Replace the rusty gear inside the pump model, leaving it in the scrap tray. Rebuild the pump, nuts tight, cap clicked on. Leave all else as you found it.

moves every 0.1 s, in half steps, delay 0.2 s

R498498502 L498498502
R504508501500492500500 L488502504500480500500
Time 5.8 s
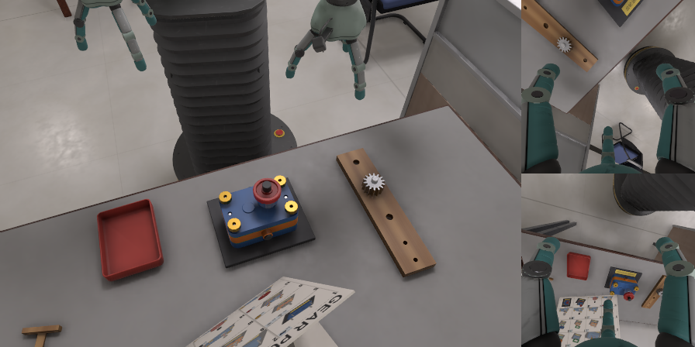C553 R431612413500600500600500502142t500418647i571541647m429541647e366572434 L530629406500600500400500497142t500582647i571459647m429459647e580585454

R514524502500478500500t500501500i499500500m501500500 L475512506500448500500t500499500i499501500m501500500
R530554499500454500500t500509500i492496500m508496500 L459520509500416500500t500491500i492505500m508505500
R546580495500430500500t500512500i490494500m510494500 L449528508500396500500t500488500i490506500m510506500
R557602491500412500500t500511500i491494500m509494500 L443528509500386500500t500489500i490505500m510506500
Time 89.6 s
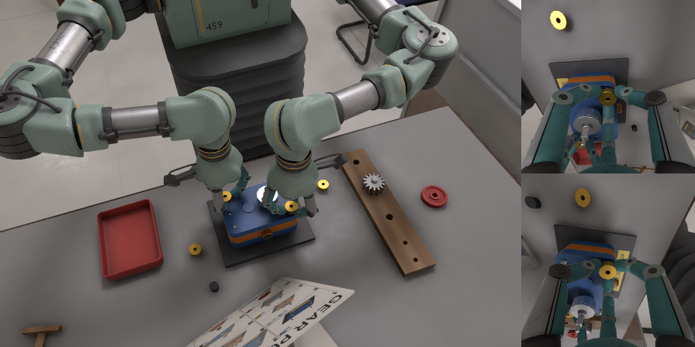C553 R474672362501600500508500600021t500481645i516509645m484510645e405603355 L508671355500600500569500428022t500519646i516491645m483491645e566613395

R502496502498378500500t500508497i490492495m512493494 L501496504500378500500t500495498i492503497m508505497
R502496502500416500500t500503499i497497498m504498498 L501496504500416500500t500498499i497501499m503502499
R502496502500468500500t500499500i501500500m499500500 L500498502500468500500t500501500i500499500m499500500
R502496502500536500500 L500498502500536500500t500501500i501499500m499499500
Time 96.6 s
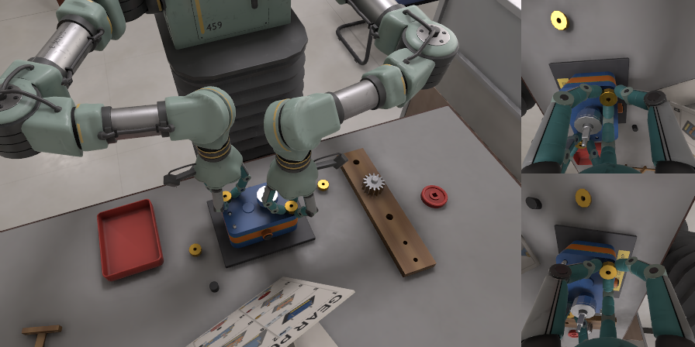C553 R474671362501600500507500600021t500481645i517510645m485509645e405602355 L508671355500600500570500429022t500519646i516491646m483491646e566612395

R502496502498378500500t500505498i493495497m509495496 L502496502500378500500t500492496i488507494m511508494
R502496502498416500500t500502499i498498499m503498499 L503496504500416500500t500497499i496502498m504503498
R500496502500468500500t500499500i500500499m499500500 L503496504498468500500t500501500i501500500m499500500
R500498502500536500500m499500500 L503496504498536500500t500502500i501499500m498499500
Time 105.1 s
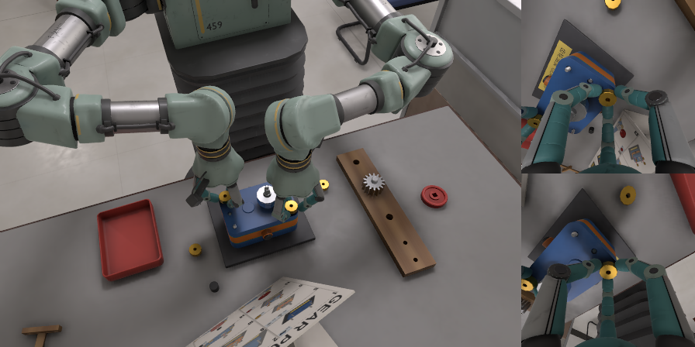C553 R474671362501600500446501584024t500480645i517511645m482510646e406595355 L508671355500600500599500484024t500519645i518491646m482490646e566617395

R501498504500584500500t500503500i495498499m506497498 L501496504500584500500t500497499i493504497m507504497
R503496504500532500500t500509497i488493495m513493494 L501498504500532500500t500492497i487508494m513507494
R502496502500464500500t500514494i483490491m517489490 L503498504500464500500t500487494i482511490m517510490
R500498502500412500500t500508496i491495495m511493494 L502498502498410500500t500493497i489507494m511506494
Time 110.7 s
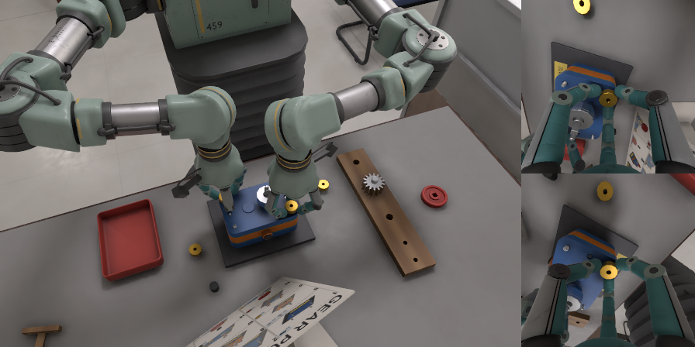C553 R475671362501600500483500599025t500480645i519511646m483511646e406598355 L508671355500600500585500447025t500520645i518490646m482489646e566614395

R501496504500464500500t500512494i482490491m517490491 L501496504500464500500t500487493i481511490m519511490
R503496504498412500500t500507497i489494495m511493495 L501496504500412500500t500492497i489506495m513506495
R502496502498380500500t500507497m510495495 L500496502498380500500m512506495
R502496502498378500500t500505498i493495497m508496497 L501496504498378500500t500494498i492504496m509505496
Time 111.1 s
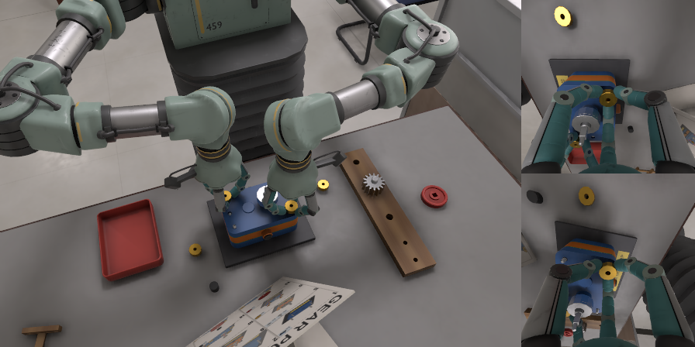C553 R474671362501600500494500600020t500482645i516510645m484509645e405601355 L508671355500600500579500439021t500518645i516492645m483491645e566612395

R502496502500416500500t500502499i497498499m503499499 L503496504500416500500t500498499i497501499m503502499
R502496502500468500500t500499500i500500499m499500500 L503498504500468500500t500500499i500499500m499500500
R500496502500536500500t500498500i501500500m499500500 L502498502500536500500t500501499m499500499e498498498
R500496502500588500500t500499500i500500499 L500498502500588500500i500500499
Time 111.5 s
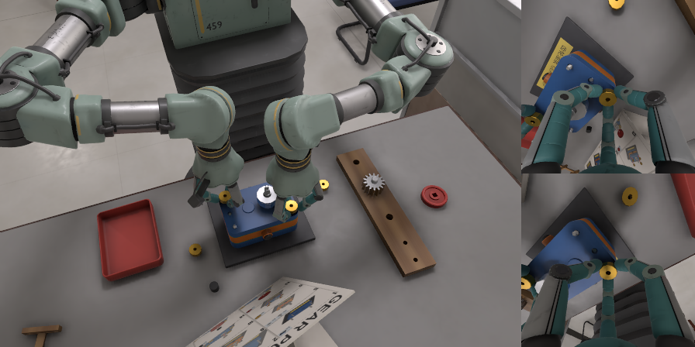C553 R474671362501600500435500576022t500481645i517510646m484509646e406596355 L508671355500600500600500499022t500518646i517491646m483490646e566617395

R501498504500620500500 L500498502500620500500
R500498502500622500500t500502501i498499501m499501501e502526500 L500496502500622500500t500499502i501499501m499498501
R500498502500584500500t500503499i495497498m505497498 L502496502500584500500t500500501i497501499m502501499
R500498502500532500500t500509496i488493494m512493494 L501496504500532500500t500494498i490505496m510505496
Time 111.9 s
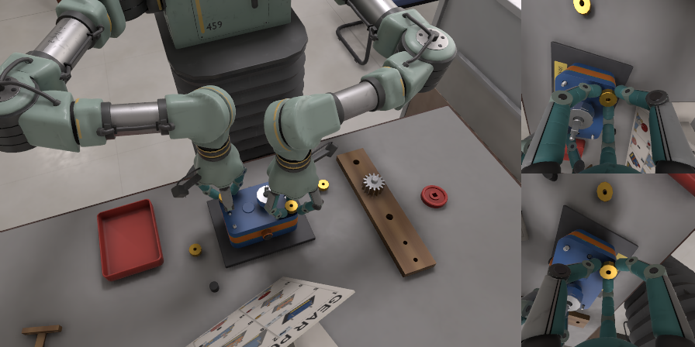C553 R475671362501600500483500599025t500479646i518511645m483510646e406599355 L508671355500600500585500447024t500520645i518491645m482490645e566614395

R501496504500464500500t500510495i485491492m515491492 L501496504500464500500t500489494i483510491m517510491
R503496504500410500500t500507497i488494494m511493494 L501498504500412500500t500493497i489506495m512506495
R503496504500380500500i489494495m511494495 L501496504500380500500t500494497
R502496502500378500500t500505498i492496496m508496496 L501496504498378500500t500495497i492504496m508504496
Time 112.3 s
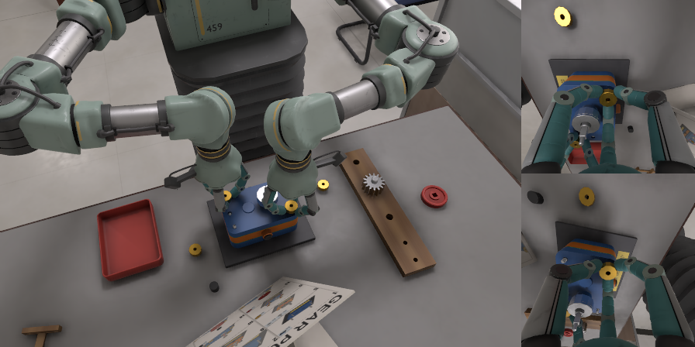C553 R474671362501600500494500600021t500482645i516509645m484509645e405600355 L508671355500600500579500438021t500518645i516492645m483491645e566612395

R502496502498416500500t500502499i497498499m503499499 L501496504498416500500t500498499i497501499m503502499
R503496504498468500500t500499500i501500500m499500500 L502496502500468500500t500501500i500499500m499500500
R501496504500536500500t500498500i501500500m499501500 L502496502500536500500i501499500
R501496504500588500500t500499500 L502498502500588500500
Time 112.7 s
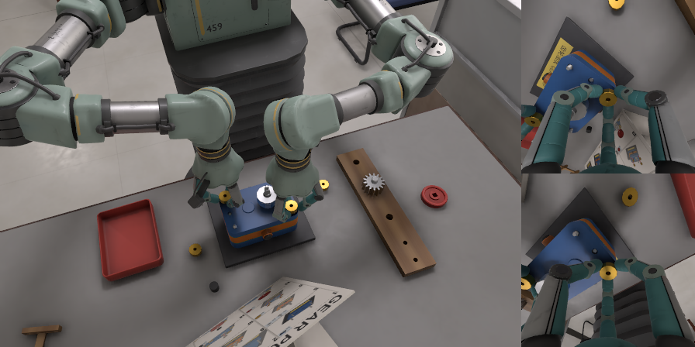C553 R474671362500600500435500576022t500481645i517510646m483509646e406595355 L508671355500600499600500499022t500519645i517492645m483490645e566617395

R500498502500620500500 L501498504500620500500
R500498502500622500500t500502501i497499501m502499501 L501498504500622500500t500499501i501499501m499498501
R500498502500584500500t500501500i497498499m503499499 L500496502500584500500t500498499i495502498m505502498
R500498502500532500500t500507497i489494495m510495495 L500496502500532500500t500492496i488506494m512506494
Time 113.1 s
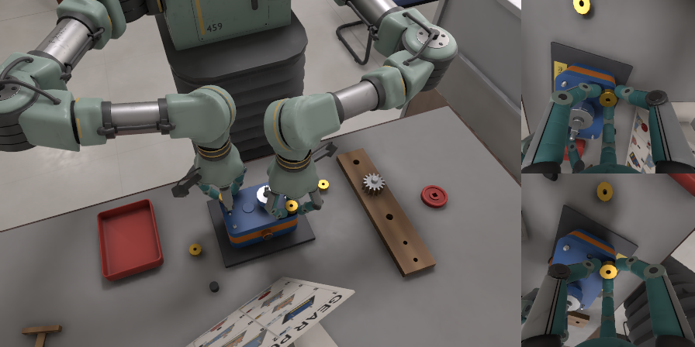C553 R475671362501600500483501599025t500480646i518510646m482510646e406598355 L508671355500600500585500447025t500520645i518490646m481490646e566614395

R501498504500464500500t500511495i484492491m514492492 L500498502500462500500t500487493i482510490m518510490e496518501
R503498504500412500500t500508497i488495494m510493495 L501496504500410500500t500493497i490506495m511505495
R503496504500380500500t500507497m510494495 L501496504498380500500
R503496504500378500500t500505497i492496496m508496496 L501496504498380500500t500495498i492504497m507504497
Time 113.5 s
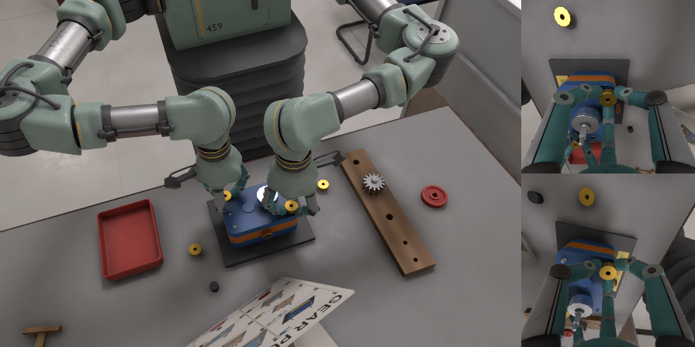C553 R474671362500600500494500600021t500482645i516509645m484508645e405601355 L508671355500600500579500439020t500518645i516491645m483491645e566611395

R503496504500416500500t500502499i497498499m503499499 L501496504500416500500t500498499i497501499m502502499
R503496504500466500500t500499500i501500500m500501500 L500496502500468500500t500500499i500499500m499500500
R501496504500536500500t500499500i501501500m499501500 L500496502500536500500
R501496504500588500500t500499500 L502496502500588500500t500499500
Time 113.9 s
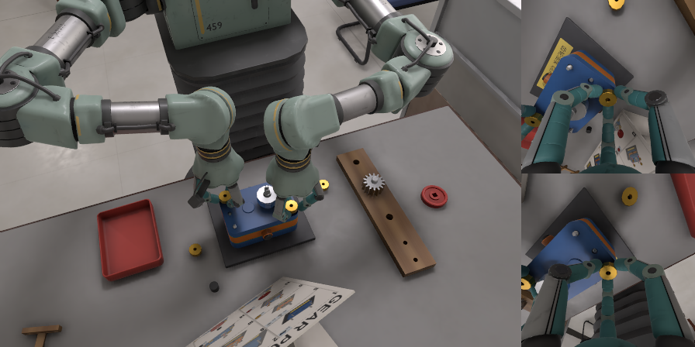C553 R474671362500600500435500576022t500481645i517509646m483509645e406595355 L508671355500600500600500499022t500519645i517492645m483490645e566617395

R500498502500620500500e494526499 L503498504500620500500t500499500
R500498502498622500500t500502501i500501500m501499501 L503498504500622500500t500503501m500499500
R500498502498584500500t500501500i496499499m503499499 L500498502500584502500t500498500i494504498m506503498
R501498504500532500500t500507497i489494495m510495495 L500496502500532502500t500492497i488507494m513507494
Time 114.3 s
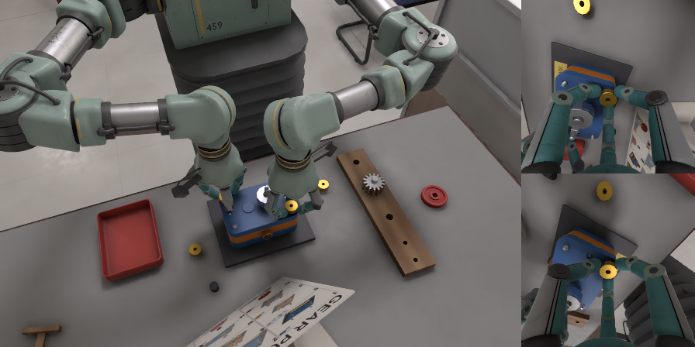C553 R475671362501600500483500599025t500480646i518510646m483510645e406598355 L508671355500600500585500447024t500519645i517490645m481490645e566613395

R500498502500464500500t500511494i484491492m514492492 L500498502500462500500t500488494i484509491m518509491e496520501
R500496502500412500500i486493493 L500496502498412500500t500494497i490506495m511505495
R502496502500380500500t500507497i490495495m510495495 L501496504500380500500
R503496504500378500500t500505498i493496497m508496497 L501496504500378500500t500496499i492503497m507505497
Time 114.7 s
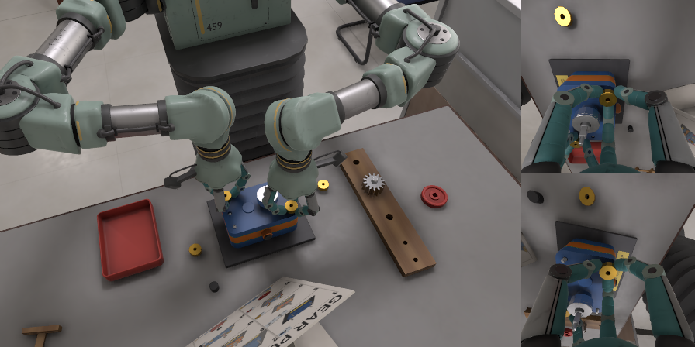C553 R474671362500600500494500600021t500481645i516509645m484508645e406600355 L508671355500600500579500439020t500518645i516492645m484491645e567612395

R503496504500416500500t500502499i497498499m503499499 L500496502500416500500t500498499i497501499m502502499
R501496504500468500500t500499500i501500500m499500500 L502498502500468500500t500500499i500499500m499500500
R500496502500536500500 L502498502500536500500t500500499
R500496502500588500500 L502498502500588500500
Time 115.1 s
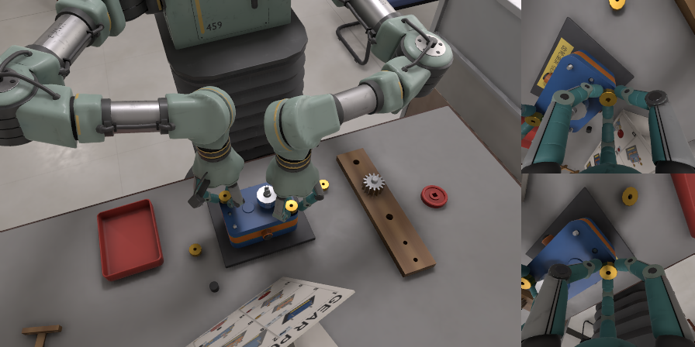C553 R474671362500600500435500576022t500481645i517510646m484509645e407595355 L508671355500600500600500499022t500519645i517493645m484490645e566617395

R500498502498620500500 L500496502498620500500
R500498502498622500500t500501501i501502501m498502501 L501498504498622500500t500503501i500499500
R500498502500584500500t500501500i497499499m503499499 L501496504500584500500t500498500i494504498m507503498
R501498504500532500500t500507498i490495496m510495496 L502498502500532500500t500493498i487507494m513507494
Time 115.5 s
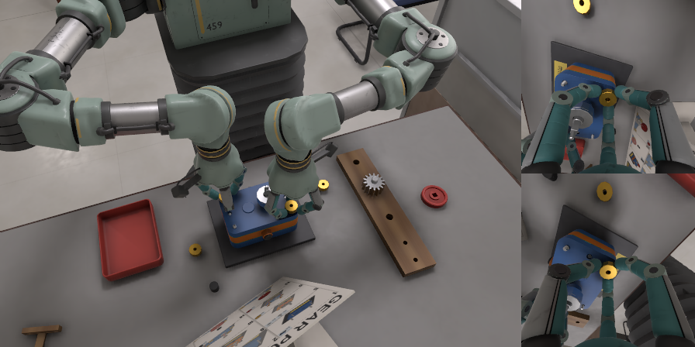C553 R474671362500600500483500599024t500480645i518510646m482509645e406598355 L508671355500600500585500448024t500520644i517490646m482490645e566614395

R501498504500464500500t500512494i483490491m517491491 L500498502500464500500t500488495i483510491m517509491
R501498504500412500500t500510495i486492493m513492493 L500496502500412500500t500494498i490506495m511505495
R502496502500380500500 L500496502500380500500i488506494m511507494e492538501
R502496502500378500500t500507497i491495496m510495496 L500496502500378500500t500497498i491503496m507505496
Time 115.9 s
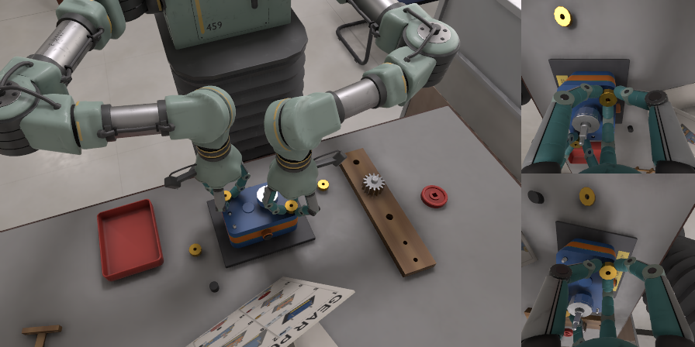C553 R474671362501600500494500600020t500481645i516509645m484508645e405600355 L508671355500600500579500439020t500518644i516492645m484490645e567611395

R502496502500416500500t500503499i497498499m504499499 L502498502500416500500t500498499i497501499m502502499
R501496504500468500500t500499500i501500500m500501500 L502498502500468500500t500500499i500499500m499500500
R501496504498536500500t500499500m499501500 L502496502498536500500
R501498504498588500500t500499500e496514499 L500496502498588500500
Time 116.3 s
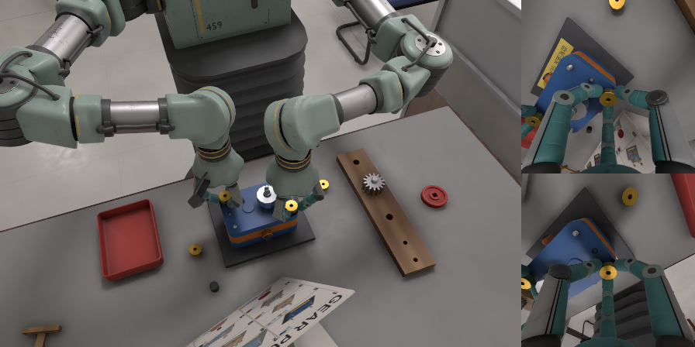C553 R474671362500600500435500576022t500481646i517509646m484509645e406595355 L508671355500600500600500499022t500519645i517492645m484490645e566617395

R500498502500620500500 L500498502500620500500
R500498502500622500500t500502501i501502501m501499501 L501498504500622500500t500503502i499500500
R500498502500584500500t500503499i494498498m505497498 L501498504500584500500t500499500i493504497m507503497
R500498502500532500500t500509496i488494494m512493494 L503496504500532500500t500493498i487508494m513507494
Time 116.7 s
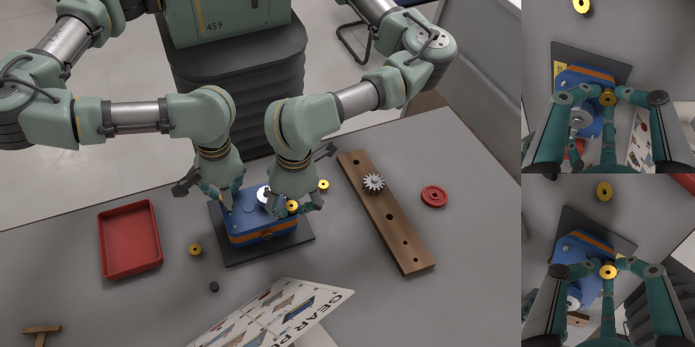C553 R474671362500600500483500599025t500479646i518509646m483510646e406597355 L508671355500600500585500447024t500519644i517490646m482490645e566614395

R501498504500464500500t500511494i485492492m514492492 L502496502500462500500t500488495i483510490m517509491
R500496502500412500500t500508496i489494495m510494495 L502496502500410500500
R501496504500380500500 L500496502500380500500t500491496i484509491e494540503
R503496504500378500500m511496495 L500496502500378500500m516509491
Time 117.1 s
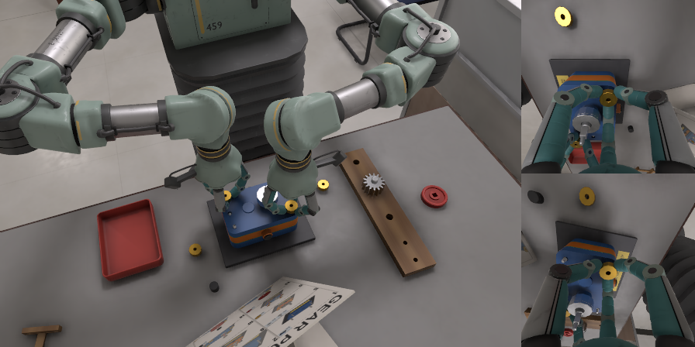C553 R474671362501600500494500600021t500481645i516509645m484508645e406600355 L508671355500600500579500439020t500518644i516491645m484491645e566611395

R502496502498416500500t500510496i489492494m513495494 L502496502500414500500i483508491
R500496502500460500500t500511495i487491492m515494492 L502496502
Rt500512495i485490492m516493492 Lt500494497i485506493m513508494
R500496502500498500500i485490491 Lt500492496i483507491m514509492
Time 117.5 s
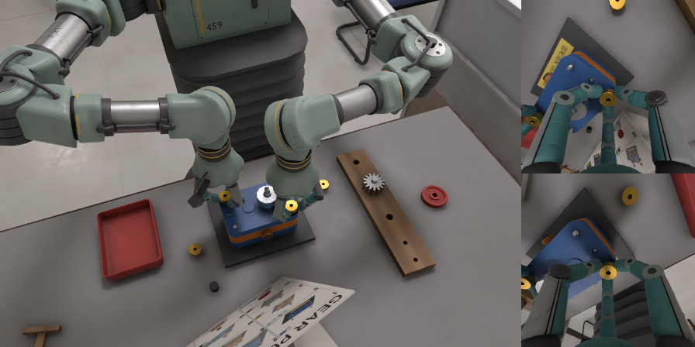C553 R474671362500600500435500576021t500481645i516510645m484508645e407595355 L508671355500600500600500499020t500518644i516492645m484491645e566617395

Lm515510492
Rt500509496i489492494m512495494 Lt500493497i486506493m512507494
Rt500503499i496497498m504498498 Lt500498499i495502498m504502498
R501496504500510500500t500499500i501500500m499500500 L502496502498508500500t500501500i501500500m500499500
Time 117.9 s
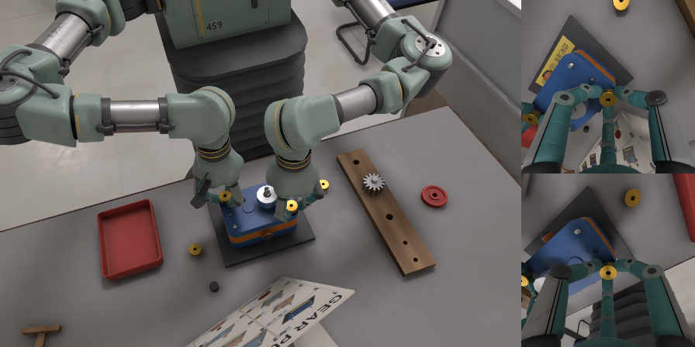C553 R474671362501600500433500574020t500481645i516509645m484508645e407594355 L508671355500600500600500501020t500518644i516491645m484491645e566618395

R501496504500548500500t500498500i501501500m499501500 L502496502498546500500m499499500
R501498504500590500500 L502498502500590500500
R500498502500618500500 L500498502500622500500
R500498502500620500500t500502501i501501501m502500501 L501498504500622500500t500502501i498501499
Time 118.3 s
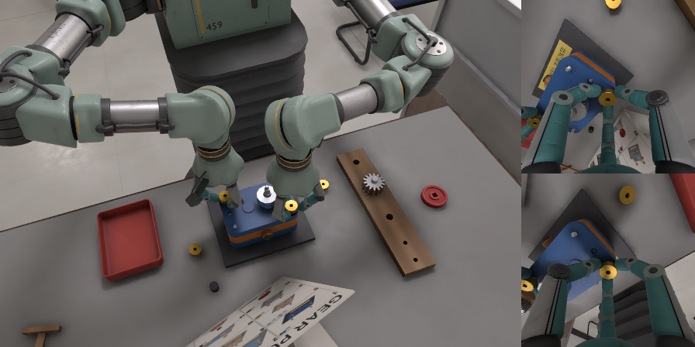C553 R474671362501600500447500585025t500479646i518510646m483509645e406595355 L508671355500600499599500485024t500520645i518490646m482490645e566617395

R502498502500584500500t500502499i497498499m503499499 L501496504500584500500t500496499i491505496m509504497
R502498502500534500500t500507497i490494495m510495495 L501496504500532500500t500491497i484509492m515509493
R500498502500464500500t500512494i483490491m516491491 L500498502500464500500t500488495i483510491m517510491
R501496504498410500500t500508497i489494495m510494495 L500496502498410500500t500494498i490506495m511506495
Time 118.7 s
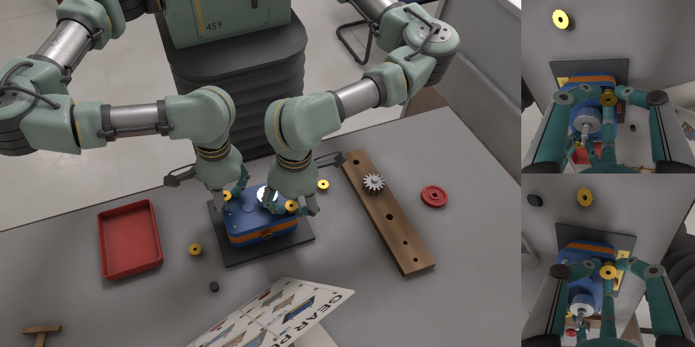C553 R474671362501600500508500600023t500480646i517510646m484510646e405600355 L508671355500600500569500428022t500519645i516491645m483491645e567611395

R501496504498380500500 L500496502500380500500i489505495
R500496502498378500500t500505498i494495497m508497497 L500496502500378500500t500496498i492504496m508505496
R500496502500416500500t500502499i498498499m503499499e508474501 L502498502500416500500t500498499i497501499m503502499e492530501
R500496502500468500500t500499500i501500500m500501500 L502498502500468500500t500501500i500499500m499500500
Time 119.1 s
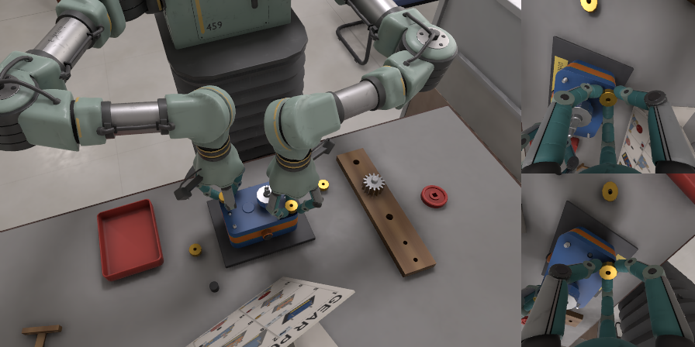C553 R474671362501600500456501590021t500481645i515510645m484508645e406598355 L508671355500600500597500474021t500518645i516492645m483490645e566614395

R502496502500536500500m500501500 L502498502500536500500i500499500m499500500
R500498502500588500500 L500498502500588500500
R500498502500620500500 L500498502498620500500
R500498502500622500500t500499500i499500500 L500496502500622500500t500501501
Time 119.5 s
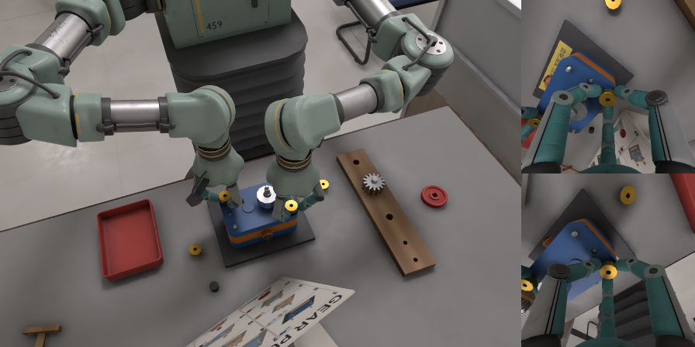C553 R475671362501600500446501584024t500480646i518511646m483509645e407595355 L508671355500600500599500484024t500519645i518490646m482490646e566617395

R500496502500584500500t500504499i493496498m506497498 L501496504500584500500t500497499i493504497m507503497
R500496502500532500500t500509496i487492494m513493494 L501496504500532500500t500491497i487508494m513507494
R500498502500464500500t500513494i483490490m517490490 L501498504500464500500t500487494i482511490m518510491
R500498502500412500500i484491491 L500498502500412500500t500493497i489507495m511506495
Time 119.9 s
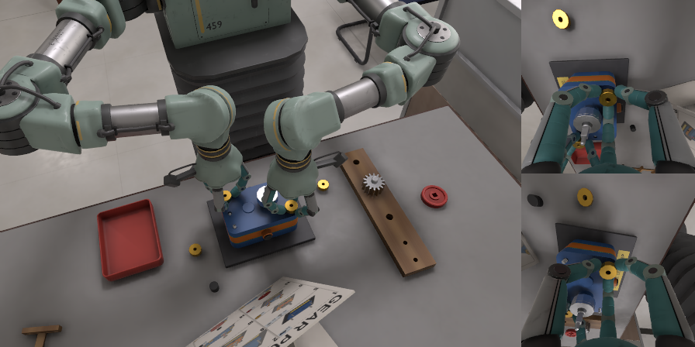C553 R474671362501600500508500600022t500480645i517509646m484510646e406600355 L508671355500600500569500428023t500519645i516490646m483491645e566611395

R500496502500380500500t500511495 L500498502500380500500m511506495
R500496502498378500500t500508497i489493494m513494494 L502496502500378500500t500495498i492504496m508505496e494540503
R500496502498416500500t500503499i496497498m505498498 L502498502500416500500t500498499i497502498m503502499
R500496502500468500500t500499500i501500500m500501500 L502498502500466500500t500501500i500500499m499500500
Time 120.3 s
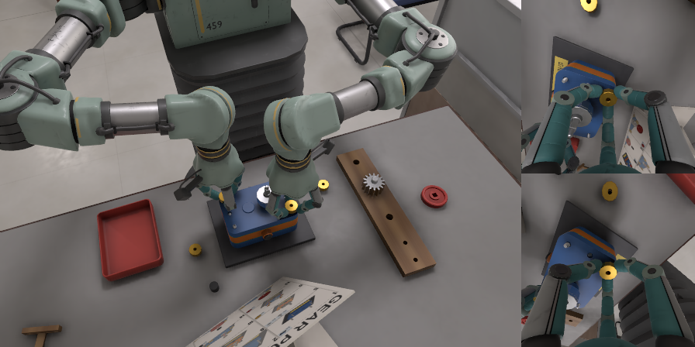C553 R474671362501600500456500590020t500482645i515509645m484508645e406597355 L508671355500600500596500474021t500518645i516491646m484490645e566614395

R502496502500536500500m499501500 L502498502498536500500t500502500i501499500m498500500
R502498502500590500500e498518498 L501498504498588500500t500501500
R500498502500620500500 L501498504500620500500
R501498504500622500500t500497502i502501501m502500501 L500496502500622500500t500499501i502499501m502501501
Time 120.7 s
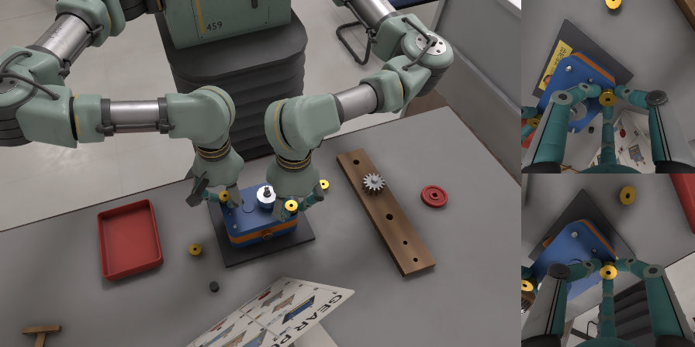C553 R475671362501600500446501584024t500480645i517510646m483510646e406595355 L508671355500600500599500485025t500520645i518490646m482490645e566617395

R501498504500584500500t500502500i494498498m505498498 L500496502500584500500t500499500i497502499m503501499
R501498504500532500500t500508497i487494494m512493494 L501496504500532500500t500494497i490506495m511505495
R500498502500464500500t500514494i482490490m517490490 L501498504500464500500t500489495i483510491m517509491
R500496502500410500500t500507497i489494495m511493495 L500498502500412500500t500493497i489506495m511506495
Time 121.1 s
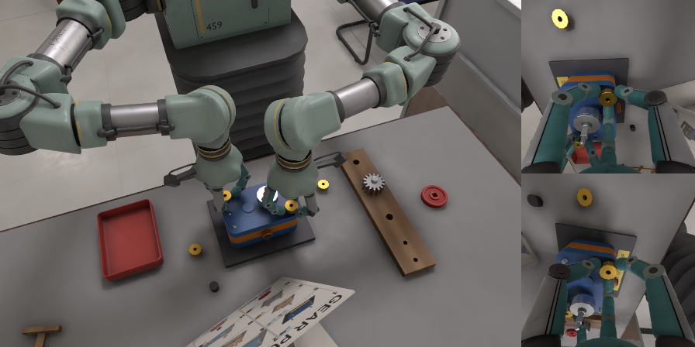C553 R474671362501600500508500600023t500480646i517509646m484510646e406600355 L508671355500600500569500428024t500519646i518490646m482490646e566611395

R500496502498380500500i491494495m511494495 L500496502500380500500
R502496502498378500500t500505498i493495497m508496496 L502496502500378500500t500495498i492504496m507505496
R502496502500416500500t500502499i497498499m503498499 L503496504500416500500t500498499i497501499m503502499
R502496502500468500500t500499500i501500500m499500500 L503496504500468500500t500501500i501500500m499500500
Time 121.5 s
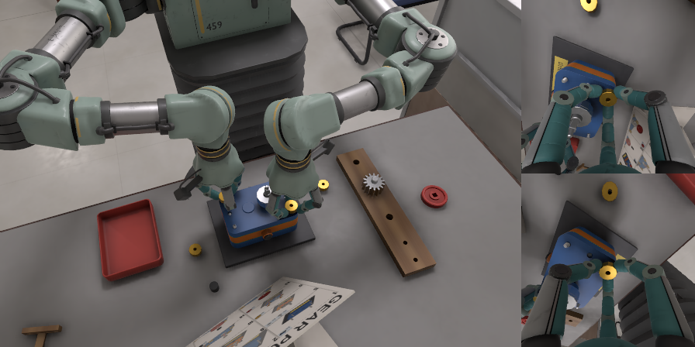C553 R474671362501600500456501590021t500481645i515510645m484509645e406597355 L508671355500600500596500474021t500518645i517491645m484490645e566614395

R502496502500536500500m499500500 L502496502498536500500m499500500
R500496502500588500500i500500499 L500498502500588500500e502480498
R500498502500620500500 L500498502500620500500
R501498504500622500500t500502501i502501501m502499501e496526499 L501498504500622500500t500499502i501498501m502501501
